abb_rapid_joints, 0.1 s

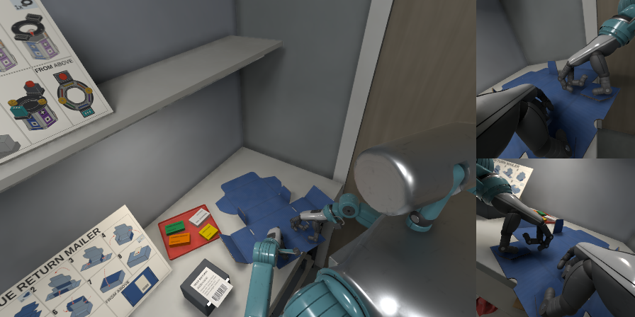R joints 8 18 -24 120 32 -65 16, 404 -55 10, -9 42 -91, 92 38 9, 28, tips 16 17 107, 16 76 108, 6 44 74. L joints 15 24 -36 119 30 -60 27, 404 31 10, -10 -42 -90, -91 41 -9, 27, tips 16 -17 107, 16 -76 107, 6 -43 74. Torso joints 270. Base. Camera -23 421 881, 70 -37 -61, -51 -86 -6
T_ROB_R: MoveAbsJ [8.1,18.5,-24.3,120.3,31.7,-64.7,16.1], vmax, fine, tool0;
T_ROB_R: g_MoveTo 27.6;
T_ROB_R: Set_thumb [16.3,17.2,106.7];
T_ROB_R: Set_index [16.4,75.6,107.6];
T_ROB_R: Set_middle [6.0,43.9,74.4];
T_ROB_L: MoveAbsJ [15.5,24.2,-35.8,118.5,30.4,-59.9,26.9], vmax, fine, tool0;
T_ROB_L: g_MoveTo 27.5;
T_ROB_L: Set_thumb [15.8,-17.0,106.6];
T_ROB_L: Set_index [16.3,-76.0,107.3];
T_ROB_L: Set_middle [6.2,-43.1,74.3];
Set_torso [270.2];
Set_base [0.0,0.0,0.0];

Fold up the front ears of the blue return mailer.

T_ROB_R: MoveAbsJ [7.5,17.9,-24.4,119.3,30.8,-63.7,16.4], vmax, fine, tool0;
T_ROB_R: Set_thumb [16.1,16.9,107.1];
T_ROB_R: Set_index [16.4,75.7,107.7];
T_ROB_R: Set_middle [6.0,44.1,74.1];
T_ROB_L: MoveAbsJ [14.7,23.6,-35.8,117.4,29.3,-58.7,27.3], vmax, fine, tool0;
T_ROB_L: g_MoveTo 27.4;
T_ROB_L: Set_thumb [16.0,-17.2,106.2];
T_ROB_L: Set_index [16.3,-76.3,107.3];
T_ROB_L: Set_middle [6.1,-43.0,74.3];
Set_base [-0.1,-0.1,0.0];
